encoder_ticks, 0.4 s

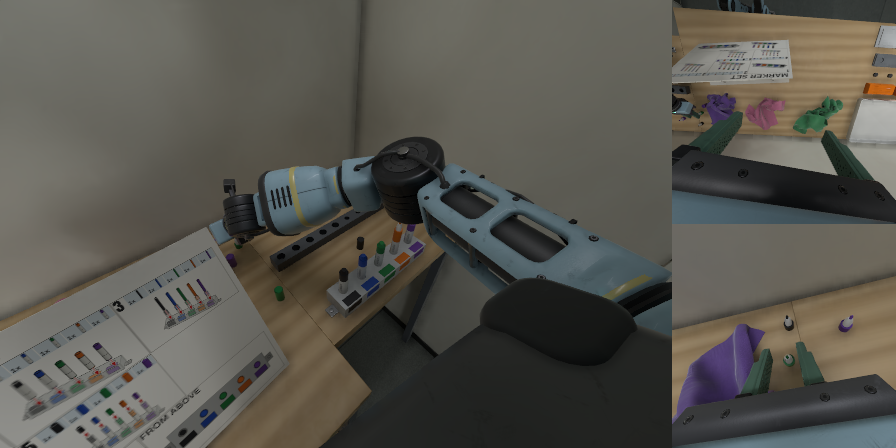R joints 115 12 -114 67 -128 42 73, 731 -56 67, 70 12 -71, 17 -99 0, 34. L joints 4 141 40 73 134 -107 19, 464 374 490, 0 0 -100, 0 100 0, 110. Torso joints 413. Base. Head -31 42. Camera 182 -43 525, 63 -38 -67, -51 -86 0
3355,2184,756,2813,587,2530,2874,34,2094,3655,2507,2883,3575,830,2261,110,413,0,0,2048,1697,2530

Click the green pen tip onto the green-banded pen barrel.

3312,2170,755,2769,546,2501,2889,34,2094,3655,2508,2883,3575,830,2261,110,413,0,0,2048,1697,2530
